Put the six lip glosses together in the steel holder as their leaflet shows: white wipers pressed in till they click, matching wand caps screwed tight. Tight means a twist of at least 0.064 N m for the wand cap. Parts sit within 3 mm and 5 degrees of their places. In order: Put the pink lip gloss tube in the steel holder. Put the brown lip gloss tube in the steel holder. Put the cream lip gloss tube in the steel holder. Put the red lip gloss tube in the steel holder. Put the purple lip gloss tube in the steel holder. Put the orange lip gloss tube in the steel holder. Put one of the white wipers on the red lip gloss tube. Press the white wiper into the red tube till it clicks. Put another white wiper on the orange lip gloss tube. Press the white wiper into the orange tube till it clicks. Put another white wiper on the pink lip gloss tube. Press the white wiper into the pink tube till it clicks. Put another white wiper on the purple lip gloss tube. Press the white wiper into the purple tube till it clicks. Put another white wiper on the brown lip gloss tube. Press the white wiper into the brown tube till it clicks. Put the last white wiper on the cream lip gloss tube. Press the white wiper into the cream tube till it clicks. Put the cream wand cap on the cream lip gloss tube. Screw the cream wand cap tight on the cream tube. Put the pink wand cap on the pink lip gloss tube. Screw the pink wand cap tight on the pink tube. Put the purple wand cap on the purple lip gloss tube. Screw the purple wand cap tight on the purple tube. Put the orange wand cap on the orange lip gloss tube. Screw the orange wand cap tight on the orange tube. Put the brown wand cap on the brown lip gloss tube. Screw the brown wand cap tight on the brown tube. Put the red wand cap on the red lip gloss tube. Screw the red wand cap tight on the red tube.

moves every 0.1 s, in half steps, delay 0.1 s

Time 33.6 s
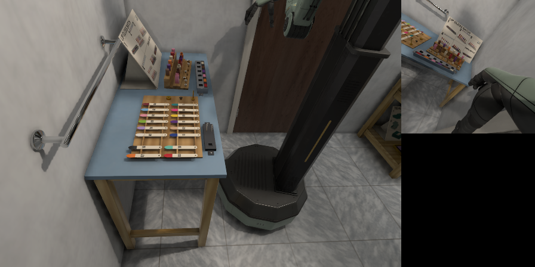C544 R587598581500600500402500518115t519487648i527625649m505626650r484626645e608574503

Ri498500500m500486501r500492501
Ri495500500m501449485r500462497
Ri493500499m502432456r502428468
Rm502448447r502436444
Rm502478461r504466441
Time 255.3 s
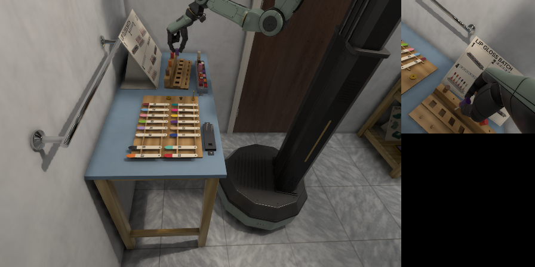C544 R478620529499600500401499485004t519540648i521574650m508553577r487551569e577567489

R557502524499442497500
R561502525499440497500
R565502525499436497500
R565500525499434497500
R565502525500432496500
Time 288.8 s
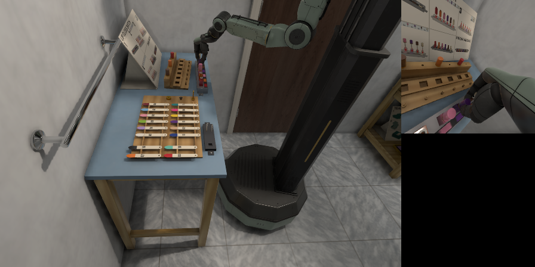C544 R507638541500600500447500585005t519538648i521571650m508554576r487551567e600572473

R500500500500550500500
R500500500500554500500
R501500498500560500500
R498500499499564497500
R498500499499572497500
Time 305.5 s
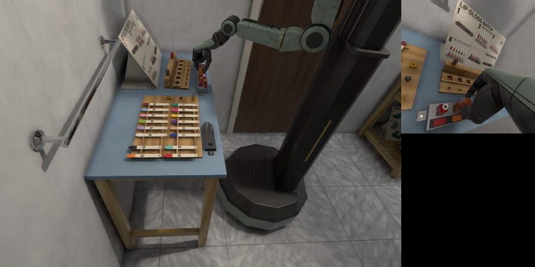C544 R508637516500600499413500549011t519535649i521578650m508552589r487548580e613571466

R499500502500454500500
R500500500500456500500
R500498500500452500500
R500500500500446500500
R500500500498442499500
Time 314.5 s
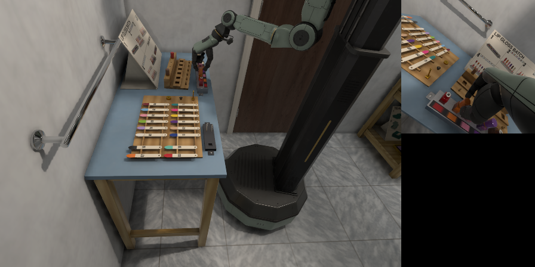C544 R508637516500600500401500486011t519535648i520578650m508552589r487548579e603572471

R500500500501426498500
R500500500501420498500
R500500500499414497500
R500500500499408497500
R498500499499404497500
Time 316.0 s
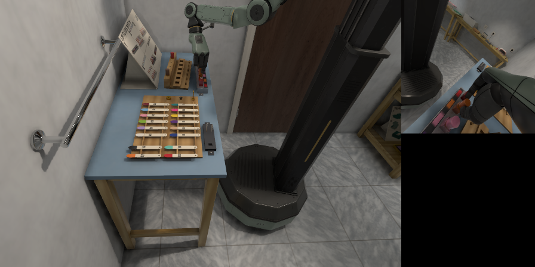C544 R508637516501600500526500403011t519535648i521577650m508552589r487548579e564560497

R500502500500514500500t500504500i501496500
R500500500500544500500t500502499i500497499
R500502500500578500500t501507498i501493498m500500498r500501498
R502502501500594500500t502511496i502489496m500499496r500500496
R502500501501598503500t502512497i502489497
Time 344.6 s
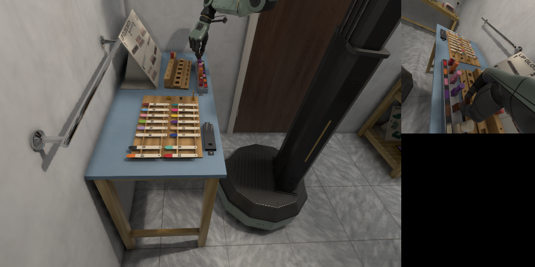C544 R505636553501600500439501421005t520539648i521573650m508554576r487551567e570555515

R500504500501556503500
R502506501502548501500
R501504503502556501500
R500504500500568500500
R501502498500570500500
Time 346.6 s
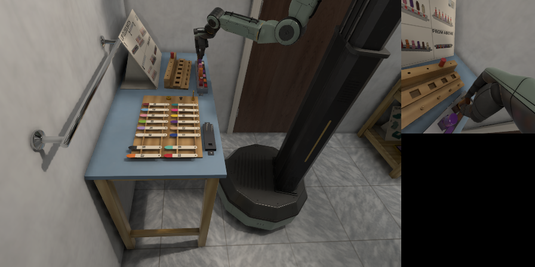C544 R506637554500600500468500595005t520539648i521573650m508554576r487551567e591571479

R501502498501562498500
R501502498499566497500
R498502499498572499500
R498502499498578499500
R501502498499582497500
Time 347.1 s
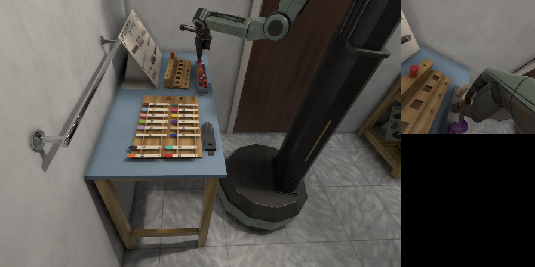C544 R506637553499600500529500596005t520539648i521573650m508554576r487551567e578568484

R501502498499584497500
R498502499496584498500
R498502499496578498500
R501502498496572498500
R501502498496564498500
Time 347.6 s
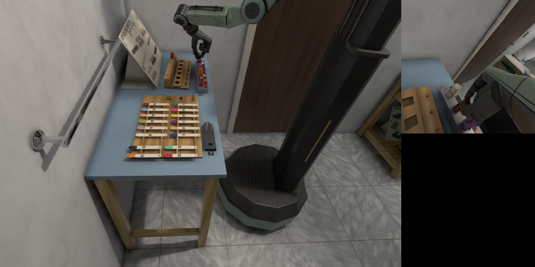C544 R506637553499600502588500548005t519539648i521573650m508554576r487551567e555556496

R501502498496538498500
R500500500498514499500
hold
R503502499
R501502498497498501500t501509498i501492498
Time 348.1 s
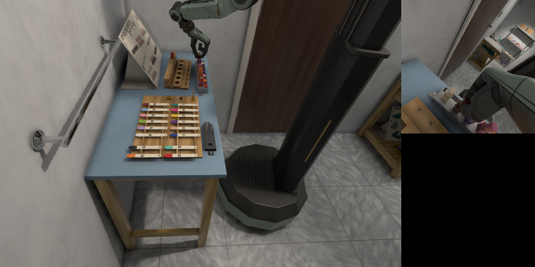C544 R506637553500600501598500519005t520539648i521573650m508554576r487551567e546548503

R500502500t500503499i500497499
R499502502500496500500t500499500i500501500
R499502502500494500500
R500502500500490500500t500499500i500501500
R500500500500468500500i500501500
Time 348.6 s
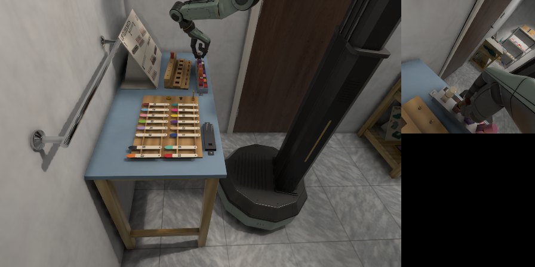C544 R506637553500600501598500522007t519537649i521574650m508554576r487551567e547549502

R500500500500444500500t500498500i499502500
R500500500500432500500
R500500500500424500500i500501500
R500500500502418501500i500501500m500499506r500498505
R500500500502416501500t500499500m500499505r500497508
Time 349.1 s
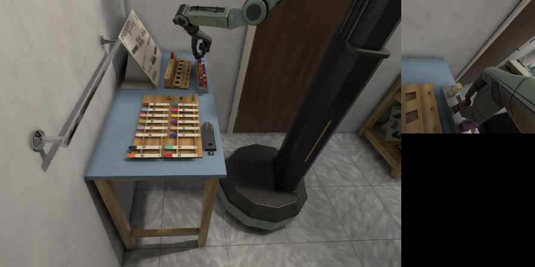C544 R506637553500600499574501567010t519535649i521576650m508554576r487551567e561560492

R500498500502418501500i500501500m500499509r500497508
R500498500501422503500r500499507
R500500500501428503500m500501505r500500505
R500500500501432503500m500500503
R499500502501436503500m500500503
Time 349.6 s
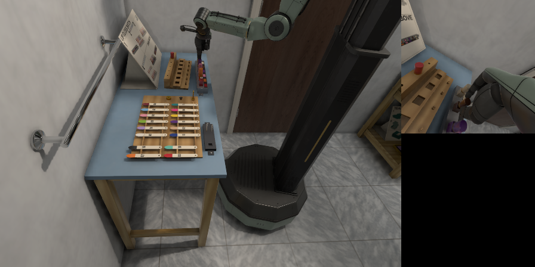C544 R506637553501600499507501600011t519535649i521578650m508552585r487548578e583569482

R499498502501442503500m499500503
R500498500501446503500r500500501
R500500500501448503500
R499500502501450503500m500500501
R499500502499452502500
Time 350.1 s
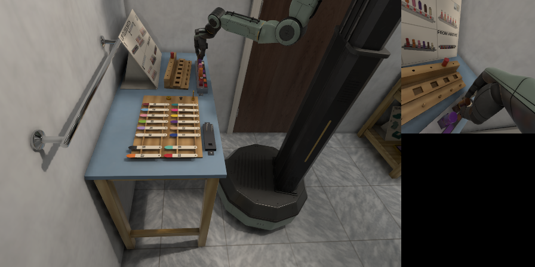C544 R506637554500600500453500588011t519535649i521578650m508552589r487548580e593571478

R500500500500452500500
R500498500500452500500
R497498501499452502500
R497500501499452502500
R500500500500452500500
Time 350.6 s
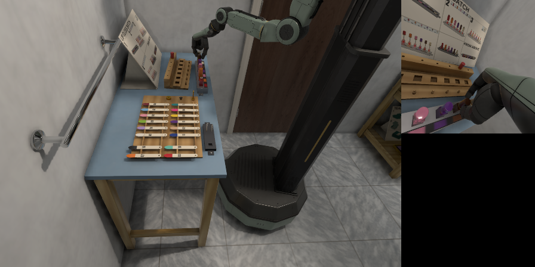C544 R506637554500600500418500557011t519535649i521578650m508552590r487548580e594571480

R500498500500450500500
R500500500498448499500
R500500500498444499500
R500500500498440499500
R500500500498436499500
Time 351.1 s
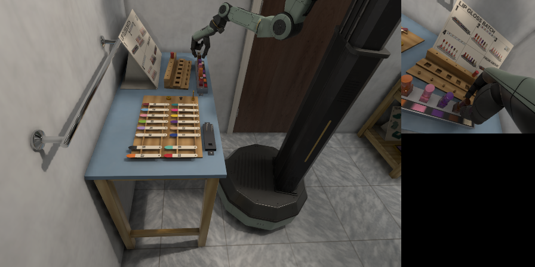C544 R506637553500600500401500511011t519535649i521578650m508552590r487548580e589570488

R500500500498430499500
R500498500498424499500
R500498500498420499500
R500500500499420497500
R500500500499422497500
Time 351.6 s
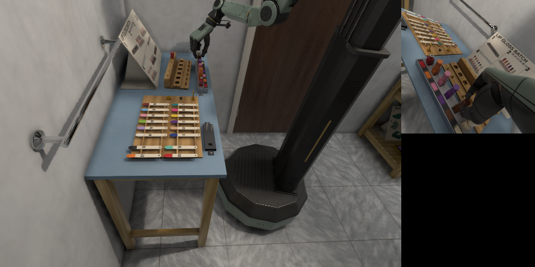C544 R506637553500600500417500445011t519535649i521578650m508552590r487548580e578562506

R500498500499428497500
R499496497499434497500
R501496498501444498500
R501498498501468498500
hold
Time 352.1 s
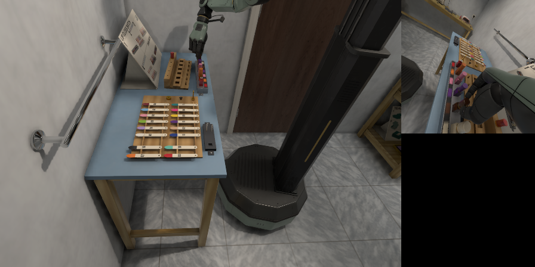C544 R505637553499600500468500405011t519535649i521578650m508552590r487548580e561548522

hold
Rt501501500
R500502500500504500500t500504500i500496500
R500502500500506500500t500505500
R500502500500512500500i500495500
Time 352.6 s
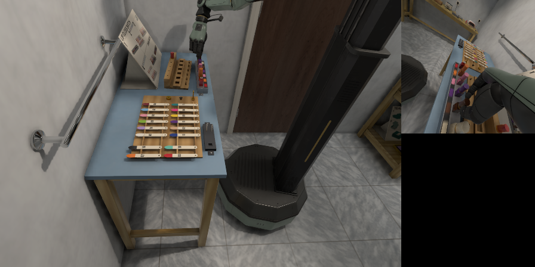C544 R506637553500600500471500404010t519536649i521577650m508552590r487548580e560546523

R500500500500532500500i500498499
R502500501500552500500t501506498i501494498m500500498r500501498
R503502499500562500500t502511497i502490497m500499496r500500496
R500502500500572500500t502512496i502489497
R502500501500578500500i502489497m500500496r500500496
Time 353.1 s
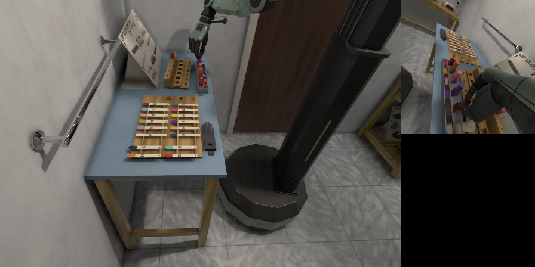C544 R506637553501600500439501421005t519539648i521573650m508552588r487549578e570556515

R503500499499580502500t502512497i501489497m500500496r500500497
R500500500501578503500m500500496r500500497
R500500500502576501500m500500496r500500497
R500500500502572501500
R500500500502566501500m500500496r500501497
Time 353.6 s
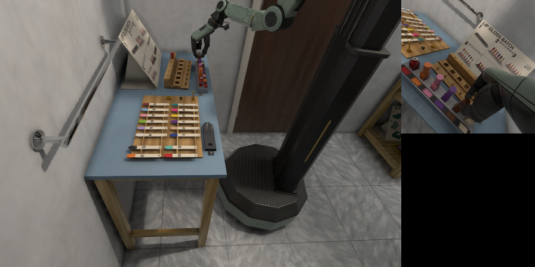C544 R506637554501600499401501484004t519539648i521573650m508552582r487548573e585567496

R501500498502562501500
R500500500502556501500m500501497r500501497
R502500501502552501500
R500500500502550501500
R500500500502550501500m500501498r500502499
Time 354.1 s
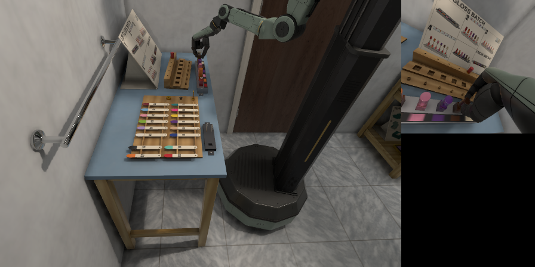C544 R506637554500600499408500540004t519539648i521573650m508553577r487550569e593571483

R500500500501550498500
R500500500501548498500
R501500498502546501500
R501500498502548501500
R500500500501550498500
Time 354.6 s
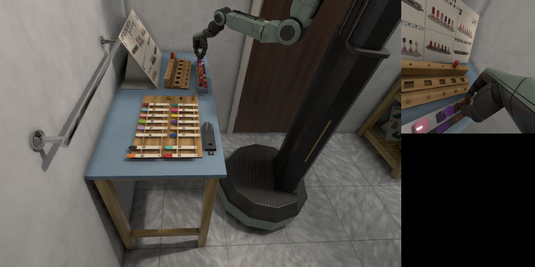C544 R506637554499600499437500577005t519539648i521573650m508554575r487552568e595571478

R498500499501550498500
R498500499500550500500
R500502500500552500500
R500500500501558498500
R501500498499564497500
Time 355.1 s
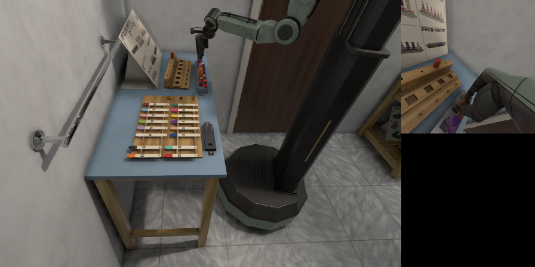C544 R506637554499600500481500598005t519539648i521573650m508554575r487552568e590571479

R498500499498566499500
R498500499498572499500
R498500499499580497500
R500500500499582497500
R500500500498584499500t504512497
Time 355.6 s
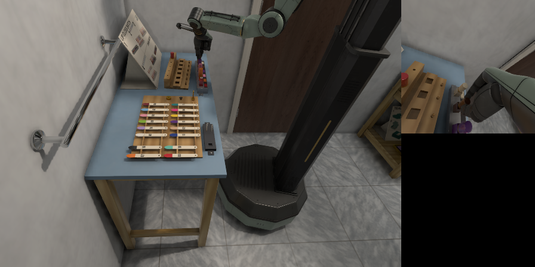C544 R506637553498600501547500588005t519540648i521573650m508554575r487552568e573566486

R499500497496584498500
R499500497496578498500
R500500500496570498500
R500500500496558498500
R500500500496530498500
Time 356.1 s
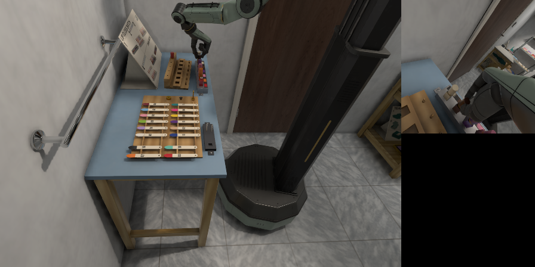C544 R506637553499600502595501532005t520540649i521573650m508554575r487552568e551553499

hold
R503500499
hold
hold
R500500500500502500500t501512496
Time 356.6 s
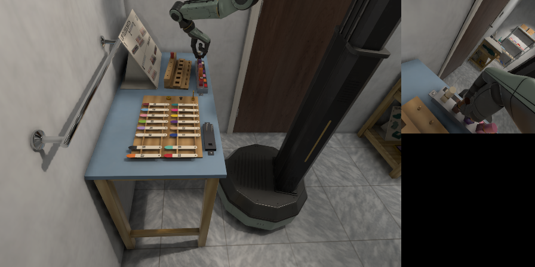C544 R506637553500600500598500519005t520540649i521573650m508554575r487552568e547549503

R500500500500500500500t501507498i501493498
R500500500500498500500t500501500i500499500
R500500500500496500500t500499500i500501500
R500500500500494500500
R500500500500484500500t501499500i500501500
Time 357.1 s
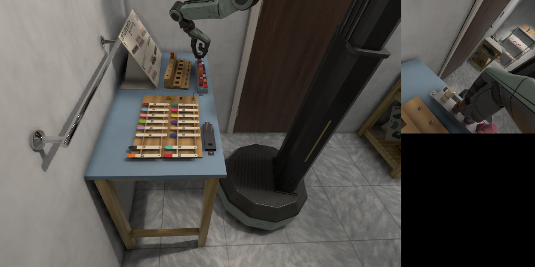C544 R506637553500600500598500521007t520538649i521574650m508554575r487552568e547549503

R500500500500460500500i500501500
R500500500500440500500t501497500i500503500
R501500498502430501500t500498500
R500500500502422501500t500498500i500501500m500500501r500499501
R500502500502416501500t499499500m500499506r500498506
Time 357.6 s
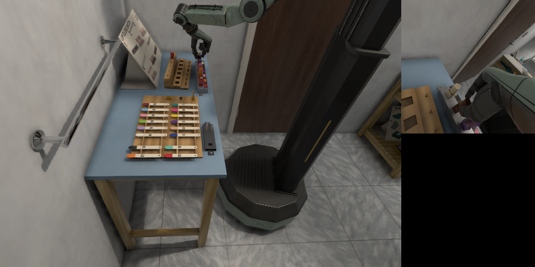C544 R506637553500600500581500559011t521536649i521577650m508554575r487552568e558559494

R500500500502416501500m500497507
R500500500502418501500i499500500m500500507r500499507
R499500502501424503500m500500503r500499506
R500500500501430503500m500500503r500499505
R500500500501434503500m500500503r500499503
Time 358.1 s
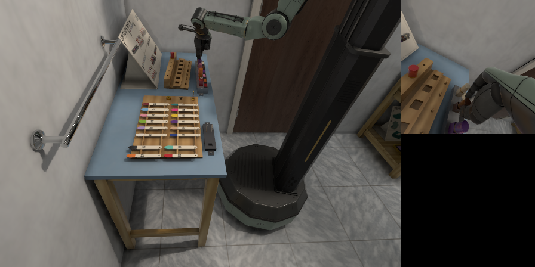C544 R506637553500600499516501599011t520535649i520578650m508552583r487549576e581569483

R499500502501438503500r500500502
R499500502501444503500m500500503
R500500500501448503500m500500503
R500500500499450502500
R499498502499450502500m500501502
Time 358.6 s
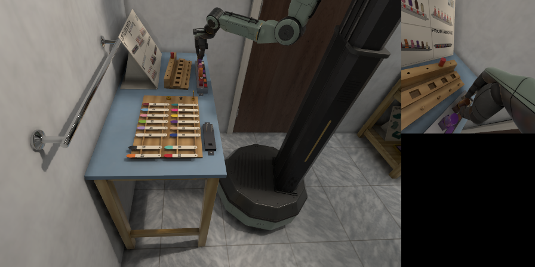C544 R506637553500600500460500592011t520535649i520578650m508552587r487549580e592571479

R499500502502452501500
R500500500502454501500
R500500500499452502500
R499500502499452502500
R499500502500452500500
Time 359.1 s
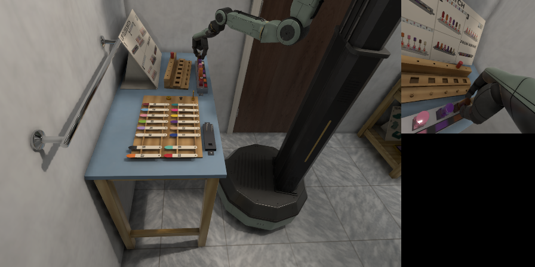C544 R506637553500600500423500563011t520535649i520578650m508553589r487549580e594571479

R498500499498452499500
R498498499498450499500
R500500500500448500500
R500500500500444500500
R500500500498440499500
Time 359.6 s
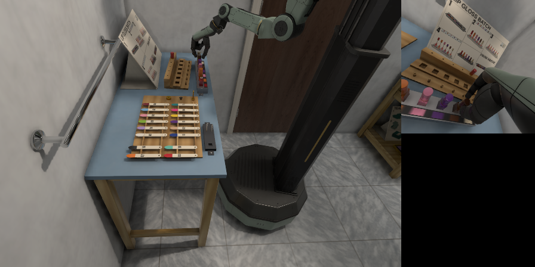C544 R506637553500600500402500520011t520535649i520578650m508553589r487549580e591570486

R499500502498434499500
R499500502498428499500
R500500500498424499500
R500498500499420497500
R500498500499418497500
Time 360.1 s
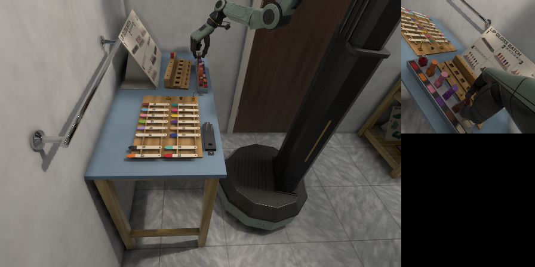C544 R506637553500600500410500456011t520535649i520578650m508553589r487549580e580564503

R501498498499422497500
R501500498499430497500
R501498498499434497500
R501498498499448497500
R501498498499474497500
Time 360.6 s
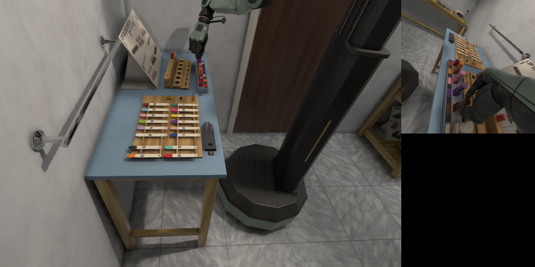C544 R506637553499600500461500408011t520535649i520578650m508553589r487549580e563550521

hold
hold
hold
R497500501500502500500t500503500i501496500
R497502501500504500500t500505500i501494500
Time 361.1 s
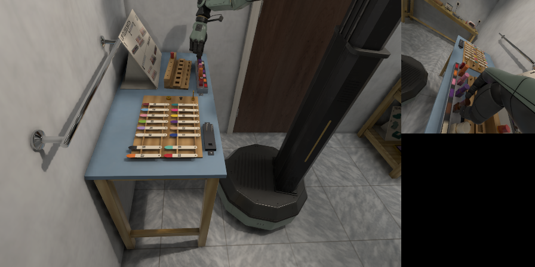C544 R506637553500600500472500404011t520535649i520578650m508553589r487549580e560546524

R500502500500506500500
R500502500500510500500t500501499i500498499
R500502500500532500500t500505498i501494498m500500499r500500498
R502502501500554500500t501510497i502490497m500500496r500500496
R503500499502562501500t501513497i502489497
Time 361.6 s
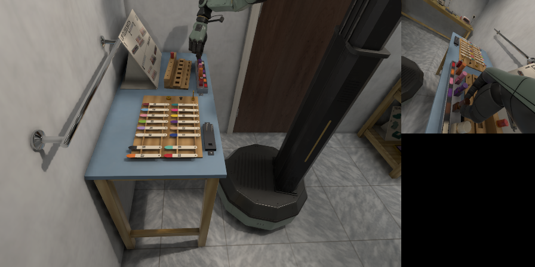C544 R505637553501600500459500409007t520537648i521573650m508553589r487549579e563549521

R503500499502570501500m500500496r500500496
R502500501500578500500t502512497i501488496m500500496r500500497
R500500500499580502500m500500496r500500497
R500502500502580501500m500500496r500500497
R502502501502578501500
